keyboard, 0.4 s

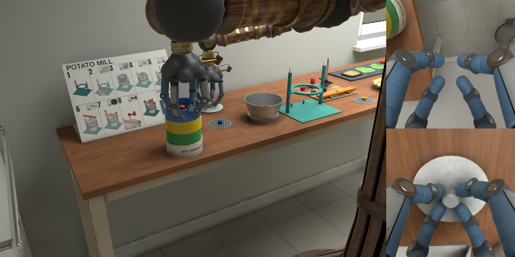R 49 610 1588, 0 100 0, -34 0 -94, 28, tips 0 -24 178, 24 0 179, 0 24 179, -24 0 179. L -40 408 986, 0 100 0, 92 0 -40, 35, tips 0 27 179, 27 0 179, -1 -27 179, -27 0 179. Base. Camera 642, -2 42 91, 100 4 0

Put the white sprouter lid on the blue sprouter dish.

R> a1 x19 thumb 0 3 -1 index -5 0 -2 middle 0 -6 -2 ring 6 0 -2
